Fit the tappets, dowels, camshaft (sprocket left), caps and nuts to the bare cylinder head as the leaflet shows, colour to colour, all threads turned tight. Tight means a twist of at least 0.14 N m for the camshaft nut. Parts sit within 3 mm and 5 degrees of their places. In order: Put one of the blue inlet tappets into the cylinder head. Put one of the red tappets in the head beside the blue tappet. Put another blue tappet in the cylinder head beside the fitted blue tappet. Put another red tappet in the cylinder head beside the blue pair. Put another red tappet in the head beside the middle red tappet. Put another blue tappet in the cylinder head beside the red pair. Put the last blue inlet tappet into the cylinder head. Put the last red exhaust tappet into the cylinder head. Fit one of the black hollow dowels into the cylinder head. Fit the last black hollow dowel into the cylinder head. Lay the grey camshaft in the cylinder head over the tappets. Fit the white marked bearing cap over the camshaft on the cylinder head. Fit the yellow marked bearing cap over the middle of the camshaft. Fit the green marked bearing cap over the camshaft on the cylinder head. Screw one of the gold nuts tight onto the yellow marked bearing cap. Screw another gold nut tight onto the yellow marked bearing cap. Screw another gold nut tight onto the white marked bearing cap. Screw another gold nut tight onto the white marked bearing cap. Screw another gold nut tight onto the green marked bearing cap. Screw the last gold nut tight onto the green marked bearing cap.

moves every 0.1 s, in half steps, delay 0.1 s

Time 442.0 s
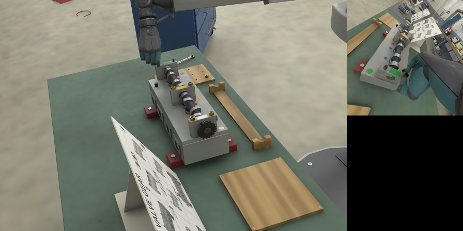C533 R468677597499600501517501401004t517532604i518564605m507537586r491531578l482532570e485625621

hold
R500500500500496498500
hold
hold
R498500500500502500500t500501500i500498499
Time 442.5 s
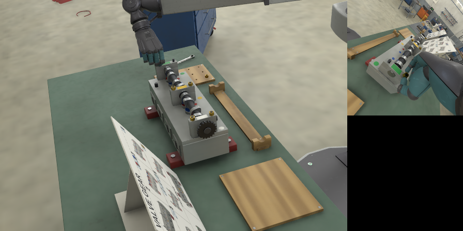C533 R468677597500600500543500410004t517532604i518564605m507537586r491531578l482532570e478626618

R500500500500506500500t500505500i501495499
R500500500500510500500
R498500500500518500500i501496499
R500500502500552500500t500498500i500499500
R500500502500586500500t500501499i500497499m500499499r500499498l501500500
